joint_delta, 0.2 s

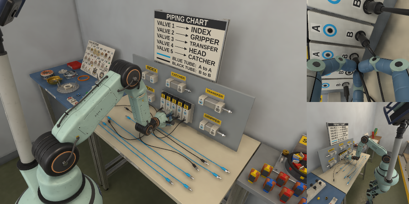R joints -1 48 115 -4 -65 -164, 643 26 67, 96 8 -27, -28 25 -93, 6, tips 0 -11 134, 9 4 132, -9 6 133. Torso joints 289. Base. Camera -126 -561 799, 61 58 -55, 69 -72 0

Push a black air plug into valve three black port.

R500499500500501500494t500506497i495498498m506495497 B500500500
